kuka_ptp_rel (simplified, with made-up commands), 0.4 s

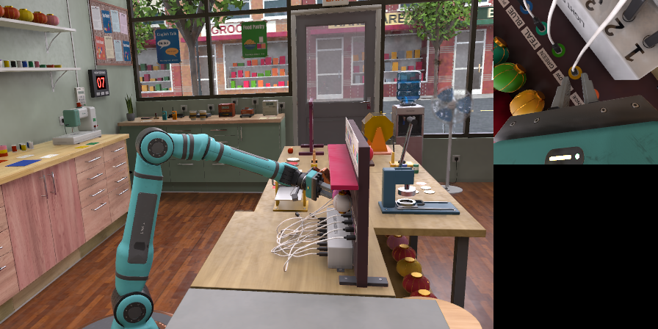R joints -36 9 105 92 -56 -140, 794 297 139, 89 -39 -24, -6 42 -90, 22. Camera 837 -1277 611, -23 95 -22, 97 23 -4

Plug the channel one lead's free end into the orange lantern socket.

PTP_REL {A1 2.00, A2 -5.77, A3 5.68, A4 -4.26, A5 17.42, A6 2.94}
